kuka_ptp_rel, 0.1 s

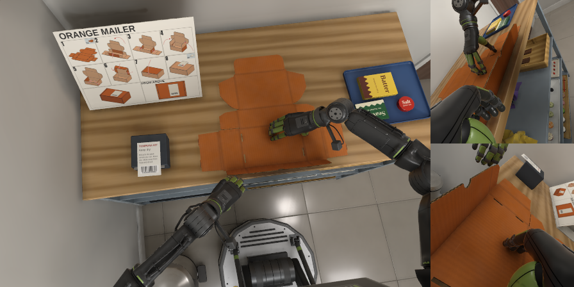R joints 79 23 -95 62 121 -55 -65, 554 -51 14, 1 2 -100, 2 100 2, 96, tips 16 -14 122, 21 106 124, 3 107 123, -13 110 120, -28 108 100. L joints 35 73 -53 131 66 -44 3, 364 189 46, 7 -8 -99, -61 78 -10, 65, tips 15 -6 124, 21 -87 125, 4 -87 125, -12 -88 122, -27 -89 109. Torso joints 437. Base. Camera 309 257 1026, 24 -4 -97, -13 -99 1

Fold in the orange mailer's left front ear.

L: PTP_REL {A1 -0.39, A2 -0.29, A3 -0.33, A4 -0.54, A5 -0.45, A6 0.49, A7 -0.27}
